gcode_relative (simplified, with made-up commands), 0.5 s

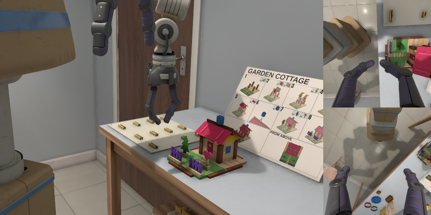R 346 -50 386, 0 0 -100, 0 100 0, 126, tips 0 -74 146, 0 74 147. L 258 342 146, 0 0 -100, 58 82 0, 11, tips 0 14 146, 0 -14 146. Base. Camera 536 -445 417, -32 91 -28, 94 34 3

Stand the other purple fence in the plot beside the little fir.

M2
